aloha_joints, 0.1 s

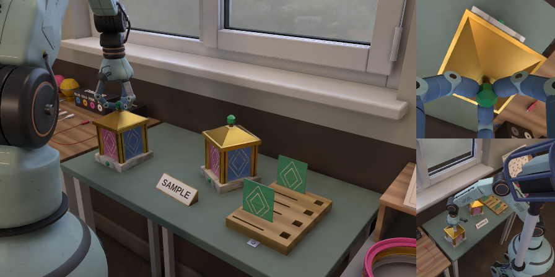R joints -37 33 95 -7 46 -49, 408 323 167, 0 0 -100, 0 100 0, 17, tips 0 -17 131, 15 9 131, -14 8 132. Torso joints 277. Base. Camera -244 -576 547, 69 60 -41, 65 -76 -1
[-0.654, 0.569, 1.657, -0.114, 0.808, -0.847, 0.12, 0.000, -0.017, 0.131, 0.015, 0.009, 0.131, -0.014, 0.008, 0.132, 0.277, 0.000, 0.000, 0.000]

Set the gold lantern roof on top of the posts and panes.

[-0.654, 0.570, 1.657, -0.114, 0.806, -0.847, 0.16, 0.000, -0.020, 0.131, 0.018, 0.010, 0.131, -0.017, 0.010, 0.132, 0.277, 0.000, 0.000, 0.000]
